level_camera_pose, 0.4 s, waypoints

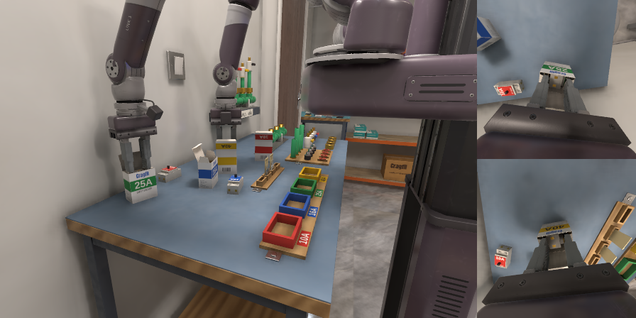R -39 182 784, 1 100 0, 100 -1 3, 32. L -250 182 583, 1 100 0, -71 0 -71, 32. Base. Camera 1121, 0 28 96, 100 0 0
R490546446501600500600499503032 L438546396501600500429500429032 B500500500

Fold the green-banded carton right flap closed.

R490544446501600500600499503032 L438544396501600500429501429032
